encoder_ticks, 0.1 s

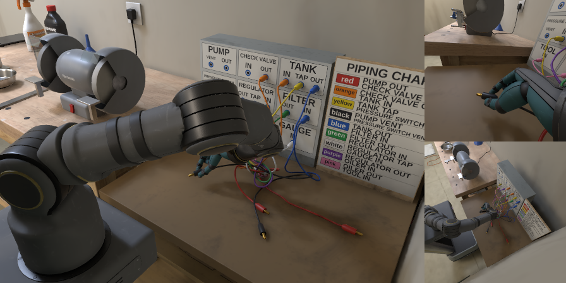R joints 62 67 52 94 2 57 -64, 433 0 42, -45 41 -80, 62 78 6, 3, tips 14 28 104, 15 49 105, 6 38 52. Torso joints 543. Base. Camera -119 -444 550, 69 51 -51, 59 -81 -1
2750,2807,2641,3117,2066,2699,1319,3,14,28,104,15,49,105,6,38,52,543,0,0,2048

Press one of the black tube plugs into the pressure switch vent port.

2807,2761,2680,3285,2155,2488,1394,0,18,47,97,17,30,97,6,38,52,543,0,0,2048
